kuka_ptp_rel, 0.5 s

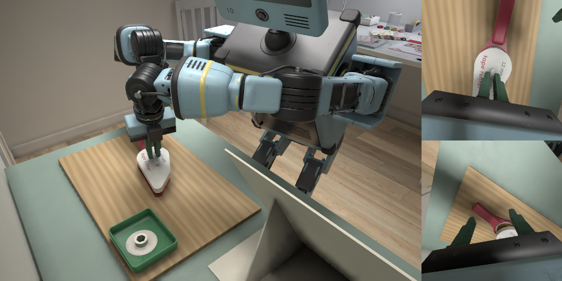R joints 129 56 -71 124 -81 100 -144, 444 -228 97, 12 9 -99, -55 83 0, 74. L joints 142 -6 -98 59 117 -84 127, 545 -111 75, -9 -16 -98, -90 44 1, 9. Torso joints 267. Base. Camera 945 428 544, -63 -54 -55, -65 76 -1

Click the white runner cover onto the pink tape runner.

R: PTP_REL {A1 -0.01, A2 -0.07, A3 -0.03, A4 -0.07, A5 -0.03, A6 0.01, A7 -0.01}
L: PTP_REL {A1 -1.38, A2 -0.79, A3 -0.56, A4 0.56, A5 -1.39, A6 1.80, A7 0.94}
L: GRIP(0.5)
